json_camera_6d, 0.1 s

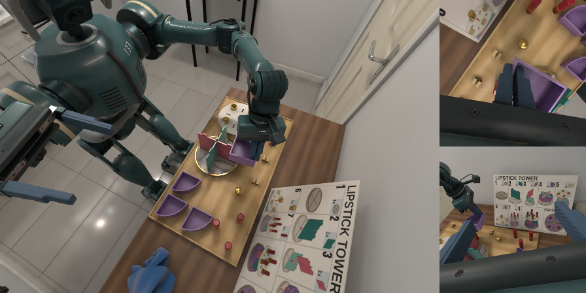R -199 19 302, 95 27 18, -12 81 -58, 110. L 98 26 563, -2 74 67, -100 -3 0, 4. Base. Camera 701, 0 -50 -86
{"right": {"position": [-0.199, 0.019, 0.302], "rotation": [0.300, -0.527, -0.795, -0.123, 0.805, -0.580], "gripper": 0.110}, "left": {"position": [0.098, 0.026, 0.563], "rotation": [-0.022, 0.671, -0.741, -0.999, -0.033, 0.000], "gripper": 0.004}, "base": [0.000, 0.000, 0.000]}

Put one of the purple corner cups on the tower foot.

{"right": {"position": [-0.199, 0.019, 0.302], "rotation": [0.300, -0.527, -0.795, -0.124, 0.805, -0.581], "gripper": 0.110}, "left": {"position": [0.102, -0.021, 0.570], "rotation": [-0.068, 0.668, -0.741, -0.996, -0.084, 0.016], "gripper": 0.000}, "base": [0.000, 0.000, 0.000]}
